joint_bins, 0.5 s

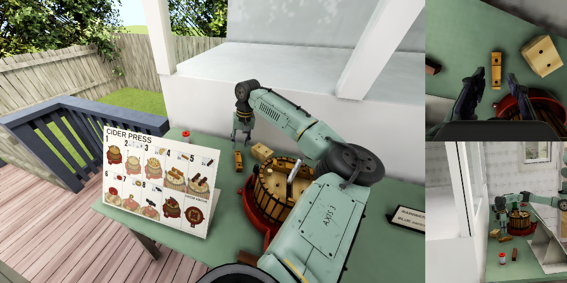R joints 31 98 -82 86 97 -98 35, 779 118 891, 0 0 -100, 34 -94 0, 45. Torso joints 611. Base. Head 22 40. Camera 235 32 1350, 71 29 -64, 38 -93 0

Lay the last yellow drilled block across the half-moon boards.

128 128 125 128 128 131 126 97 128 128 128 128 128 128
